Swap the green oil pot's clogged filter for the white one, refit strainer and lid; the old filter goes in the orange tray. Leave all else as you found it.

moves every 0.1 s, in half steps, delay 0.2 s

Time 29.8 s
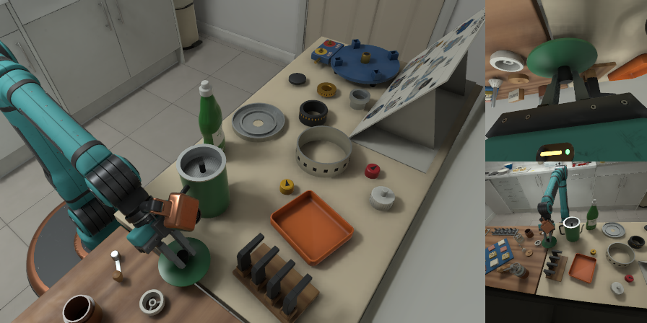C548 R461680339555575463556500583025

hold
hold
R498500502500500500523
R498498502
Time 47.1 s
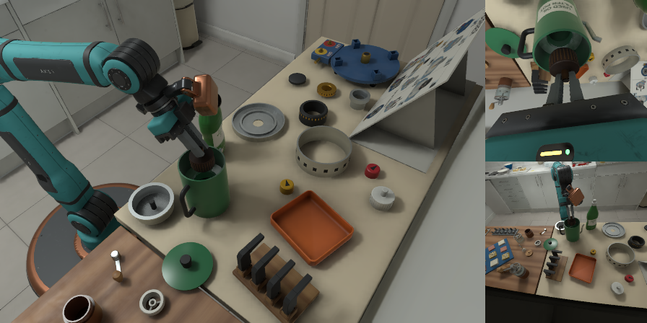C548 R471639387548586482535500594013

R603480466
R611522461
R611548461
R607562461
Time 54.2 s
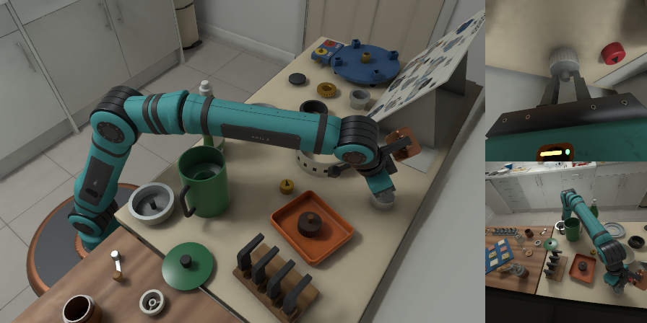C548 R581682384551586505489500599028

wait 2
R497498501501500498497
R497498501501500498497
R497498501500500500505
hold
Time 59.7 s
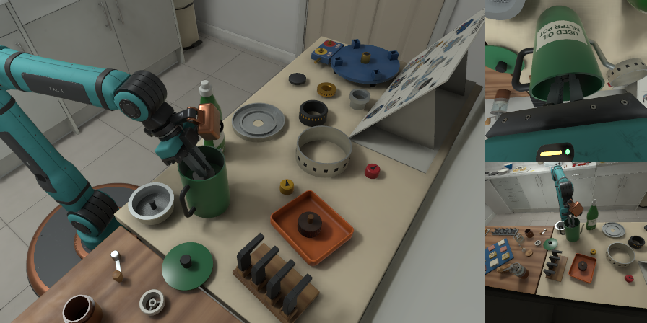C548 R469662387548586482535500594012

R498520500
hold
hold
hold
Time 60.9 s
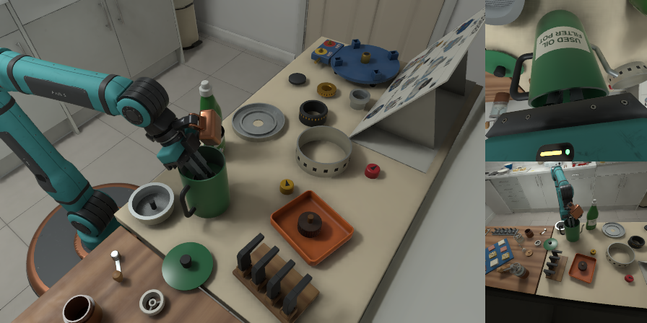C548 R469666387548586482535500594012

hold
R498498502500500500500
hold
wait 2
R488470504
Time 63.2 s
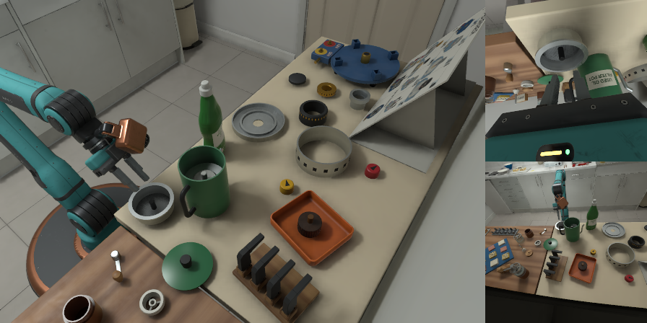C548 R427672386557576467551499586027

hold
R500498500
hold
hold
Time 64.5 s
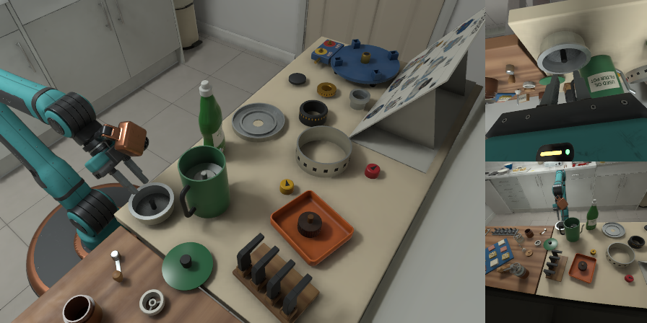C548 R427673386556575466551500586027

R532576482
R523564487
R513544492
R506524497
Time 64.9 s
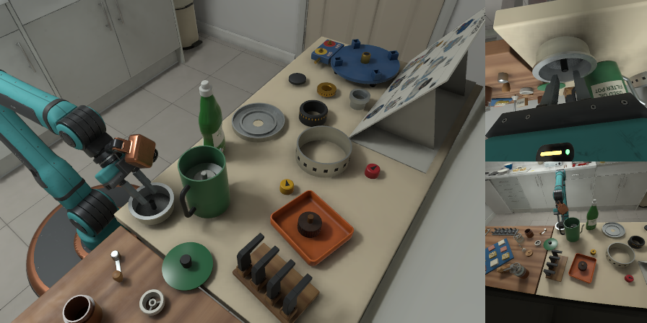C548 R431683383556576466551500586027

hold
hold
hold
R498500498500500500482
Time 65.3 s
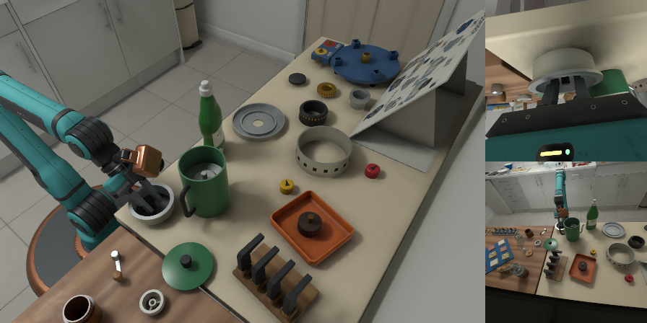C548 R433688382556575466551500586027

hold
hold
hold
hold
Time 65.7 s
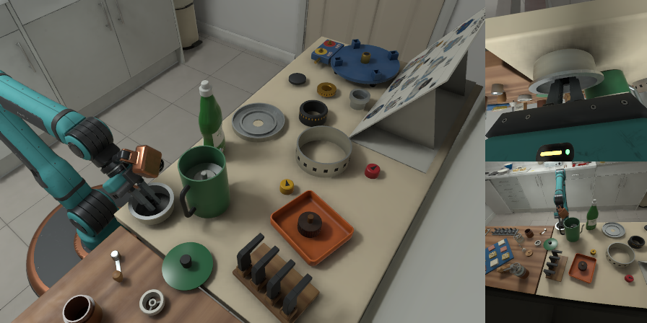C548 R433689382556575466551500586013

R500498500500500500497
R500498500500500500497
R500498500500500500505
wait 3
R500500500
hold
hold
R500470500
R500438500500498500500
R502402500
R502380500500496500500
R506370501500496500500
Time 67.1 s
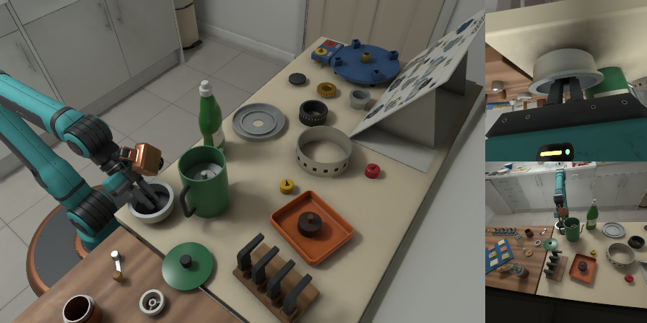C548 R433683382556575467551500586013

R510368501500494500500
R516368502500492500500
R526372503500490500500
R547386506500490498500
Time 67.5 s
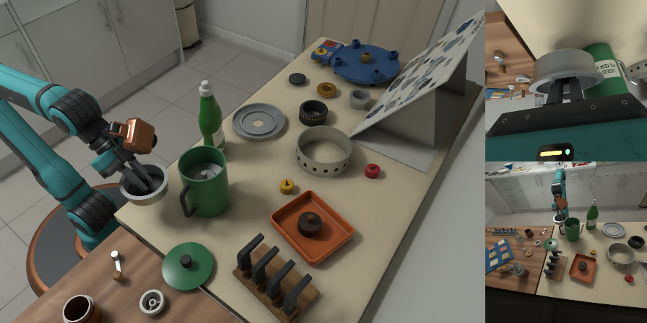C548 R434662382557576468548500587013

R569406507500488498500
R595446510500488498500
R613480513500486500500
R624504517500488500500
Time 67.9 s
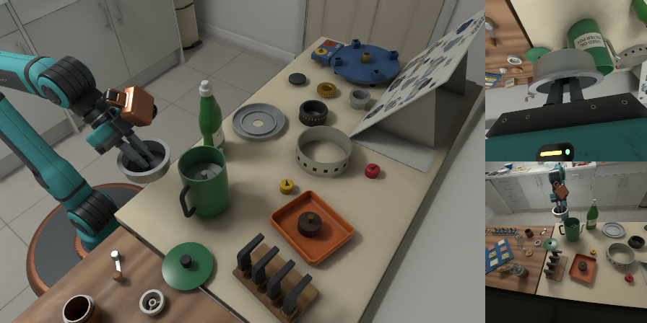C548 R440645383559576471544500590013

R622510519500488500500
R602514519500490498500
R574516516
R542512512
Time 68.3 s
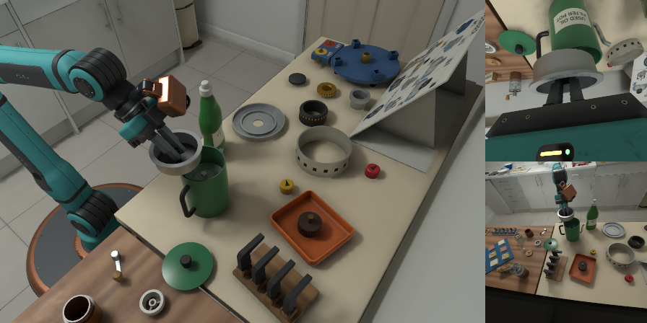C548 R462644386560576476537501593013

hold
R504500502
R498498500500498500500
hold
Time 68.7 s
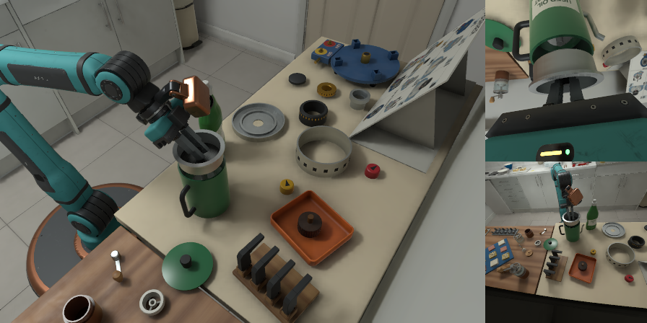C548 R470646387562575477535500594013

R498498500
hold
hold
hold
hold
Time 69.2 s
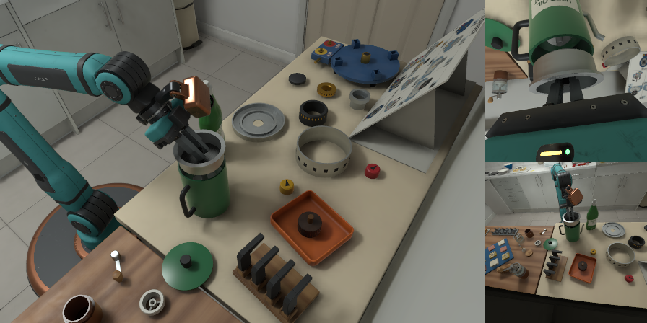C548 R470646387562576477534500594013

R496496502
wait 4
R496512502500502500500
R494524502
R494536502
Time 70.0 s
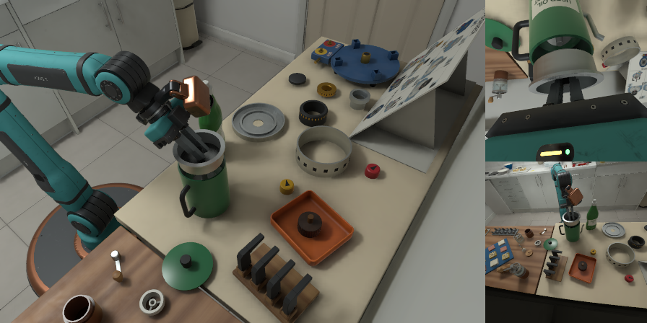C548 R470646387561576477534500594013

R496538502
R498540502
R498540502
R498536500
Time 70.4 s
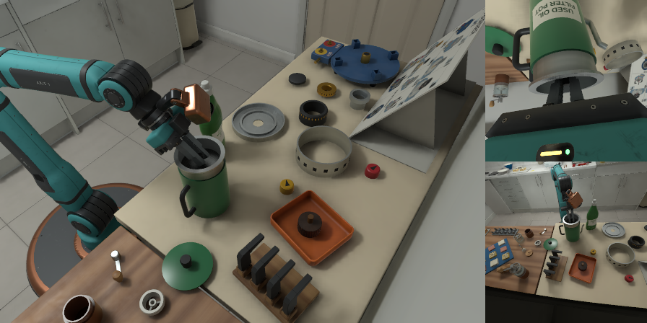C548 R469653387561576477535500594013

R498528500
R498518500
hold
hold
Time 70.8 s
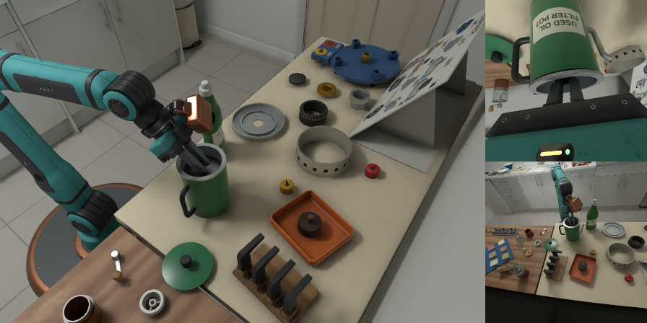C548 R469658387561576477535500594013

hold
R498500500500500500515
hold
hold
hold
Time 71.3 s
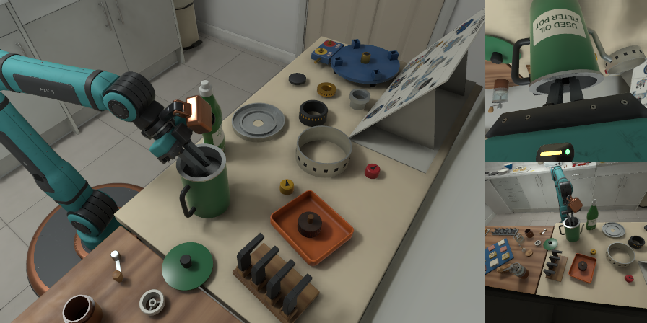C548 R469658387561576477535500594017

R498496502
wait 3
R488470503500500500520
R478442503500502500500
R467422486500504500500
R462422460500508498500
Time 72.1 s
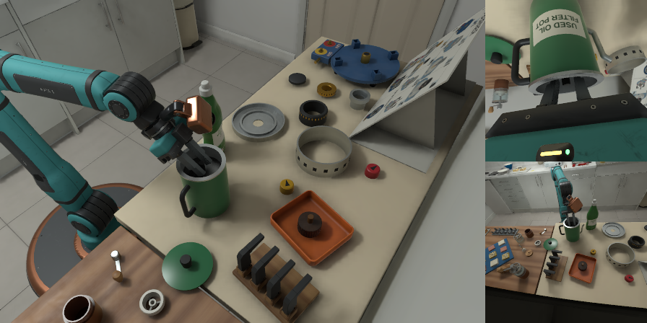C548 R469657388561576477535500594040

R464442422500510500500
R466464395500514500500
R467482375500516500500
R467496370500516498500
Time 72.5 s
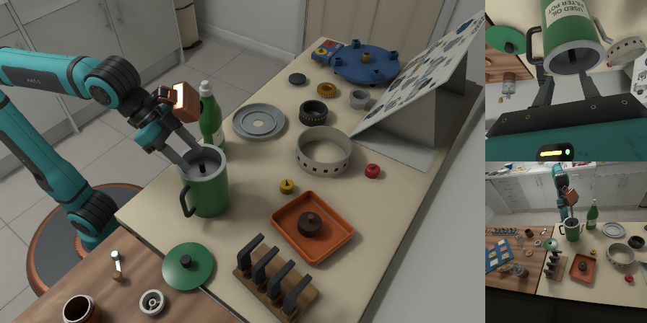C548 R463645380561575475539500592048

R466510371498516498500
R465530377498516500500
R468560396498516500500
R471586418498514500500
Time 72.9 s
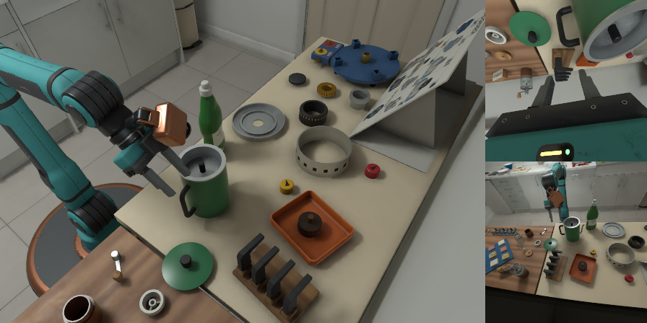C548 R458645359559575470547499588048

R476608446498512500500
R484618468498508500500
R490608483500506500500
R495588493500504500500
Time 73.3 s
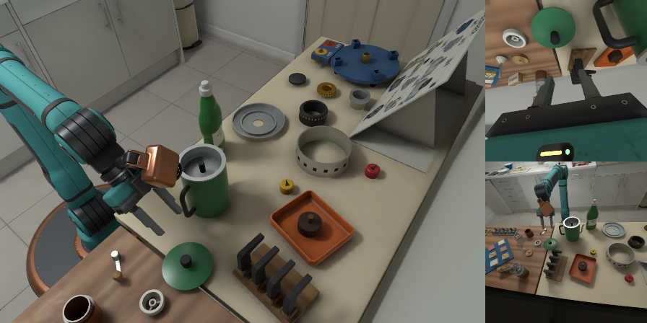C548 R454659346556575465553499585048

R495554497
R498526500
hold
hold
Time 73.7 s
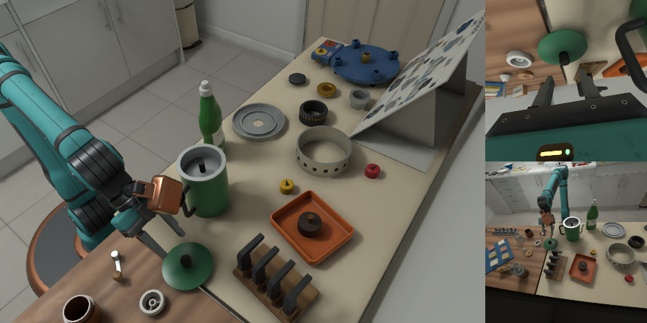C548 R453672344556575464555499584048

hold
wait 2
R514514489
R531532479
R540550473
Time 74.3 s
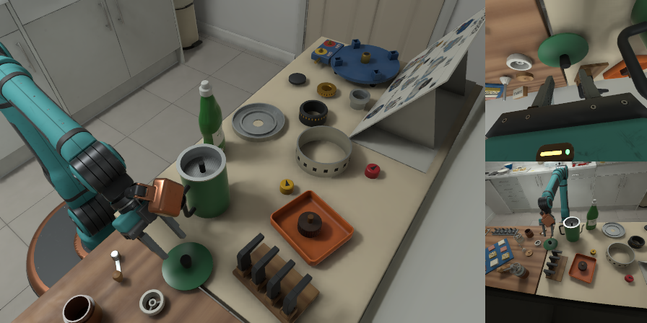C548 R453673344555575464555500583048

R535556478498502500500
R522548486
R511534494
R504520499
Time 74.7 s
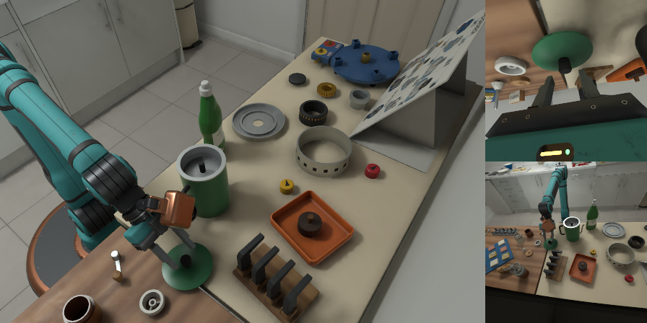C548 R459682340555575463556500583048

hold
hold
R498498500
hold
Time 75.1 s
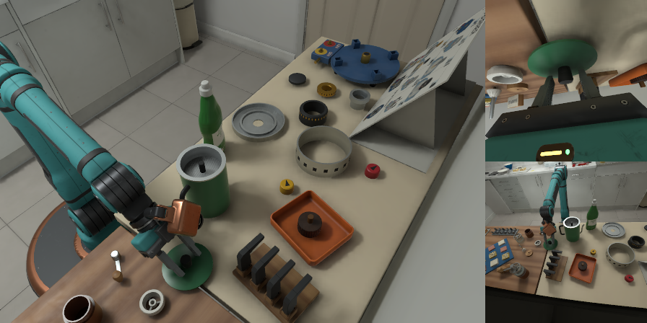C548 R461685339555575463556500583048

hold
R498498500500500498473
hold
hold
hold
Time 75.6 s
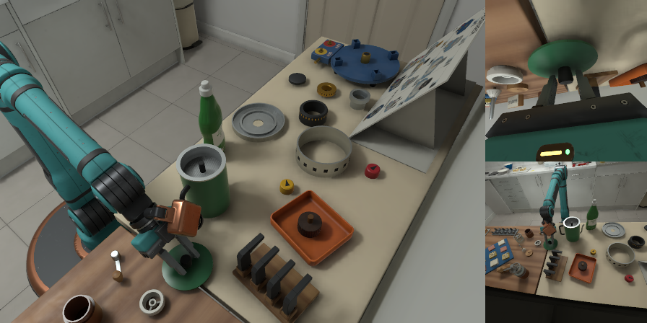C548 R460685339555575463556500583027

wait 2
R500466502500496500500
R501432504500490500500
R499394506500484500500
R498376510500478500500
R496366513500476500500
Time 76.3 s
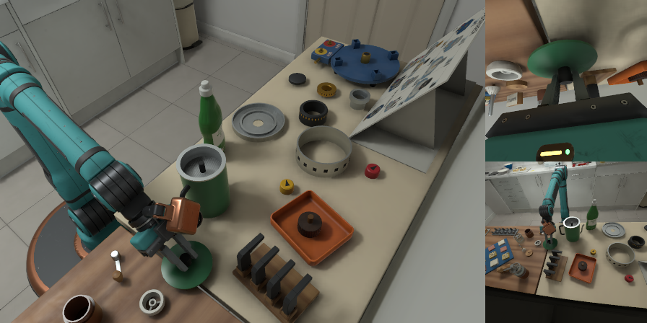C548 R461679340556575464553500585025

R494362517500476500500
R492362525500480500500
R489366536500484500500
R486376554500490498500
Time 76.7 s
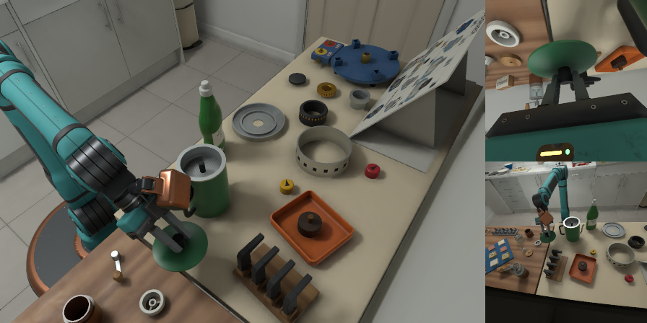C548 R460658341560575472542500591025

R484392574500492498500
R486424600
R494458620500496500500
R509490629
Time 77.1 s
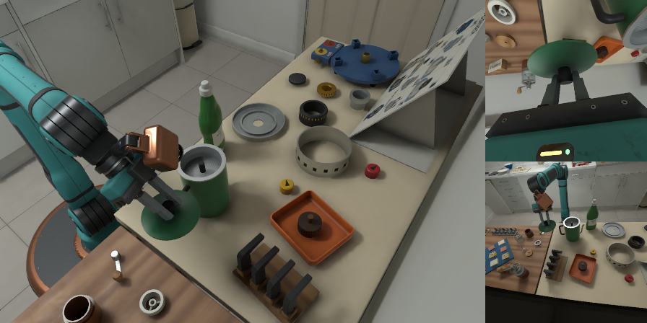C548 R458638351562575476536500593025

R524510632
R543520625
R555524616
R555528593
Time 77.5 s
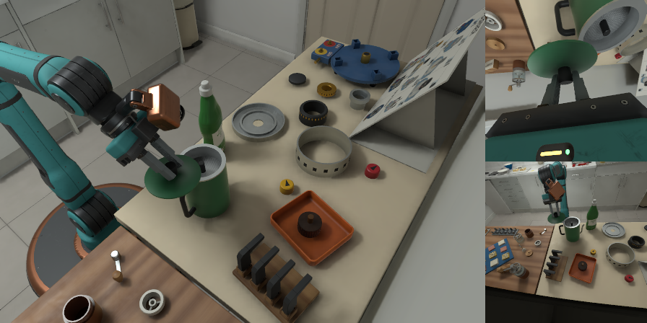C548 R460636371562575476535501594025

R546532567
R528526538
R513514519
hold
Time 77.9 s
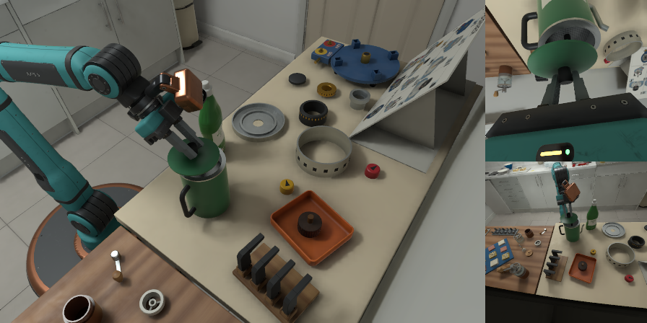C548 R469641386562575476535501594025

hold
hold
hold
hold
R498500500
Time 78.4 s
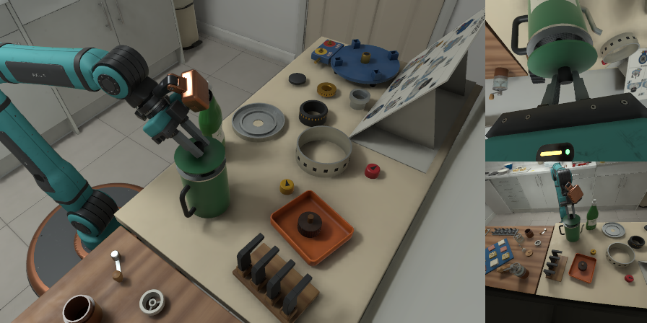C548 R470643387562575477535500594025

R498504498
R498508498
R498510500
R498512500
R498512502
R498512500
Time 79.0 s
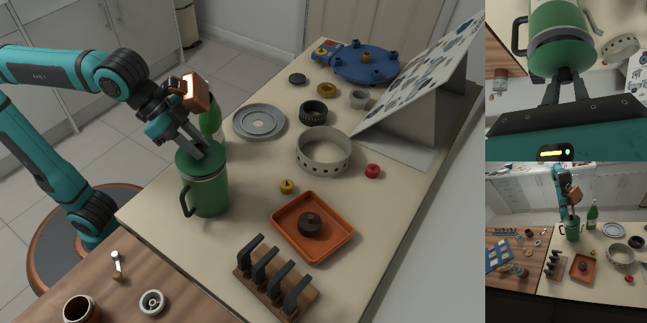C548 R470644387562575477535500594025

R498512502
R498512500
R498512502
R498512500
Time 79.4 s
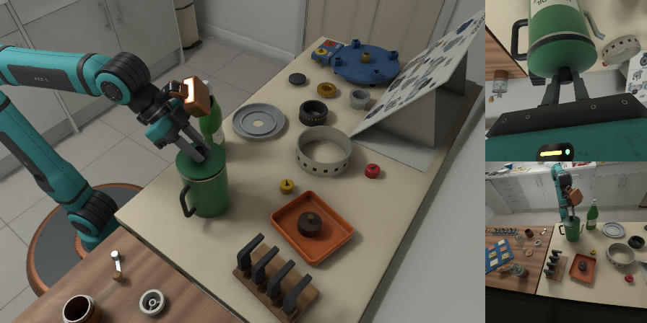C548 R470646387562575477535500594025

R498512502
R498498500
hold
hold
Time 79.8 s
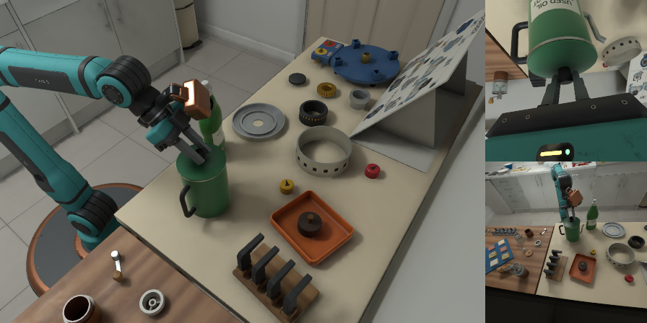C548 R470648387563574477535500594025

hold
hold
hold
R498498502500500500523
hold
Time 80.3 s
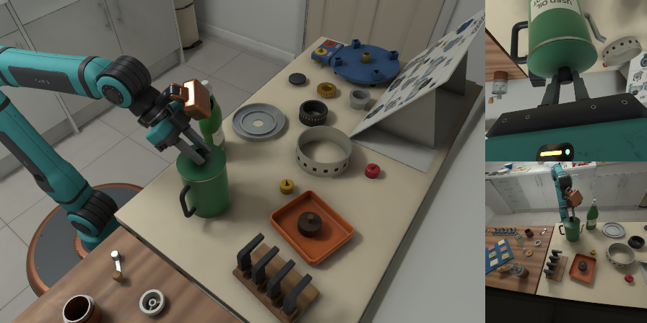C548 R470648387563574477535500594025

hold
hold
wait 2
R490472503500500500527
R477444509
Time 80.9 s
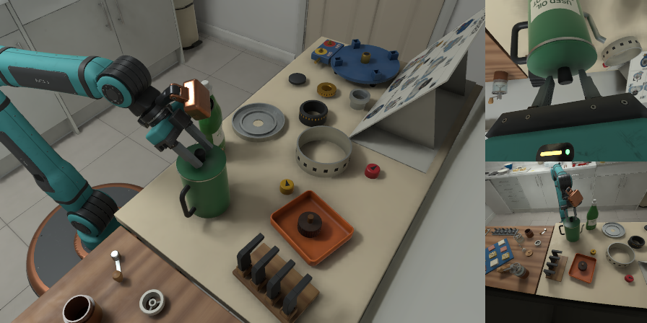C548 R470648387563574477535500594048

R457418515
R441410520
R436420524
R442436522
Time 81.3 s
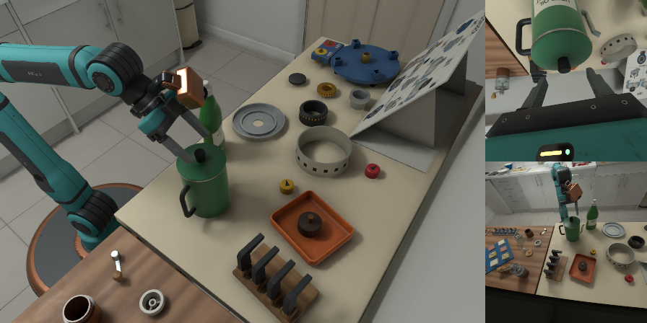C548 R465638389563574477535500594075

R461460515
hold
R492492501
hold
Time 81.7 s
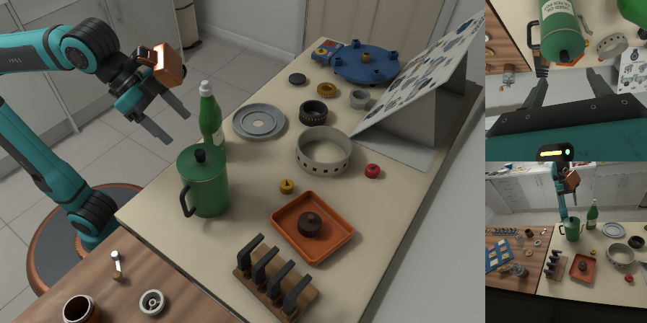C548 R457629392563574477535500594075

hold
hold
hold
hold
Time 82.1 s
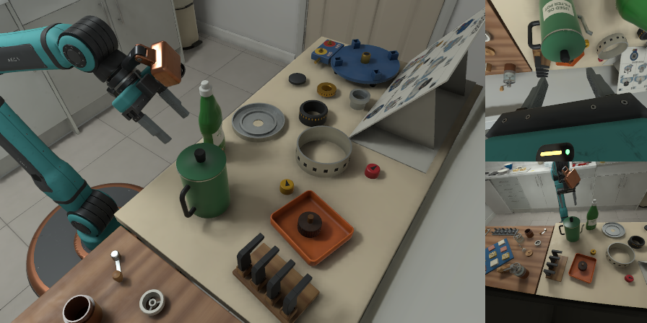C548 R457629392562575477535500594075

hold
hold
hold
hold
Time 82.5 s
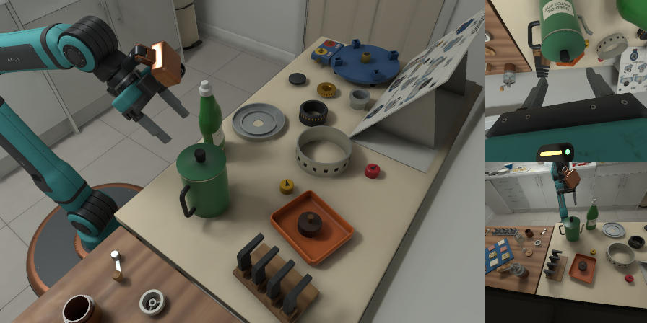C548 R457629392562575477535500594075

done
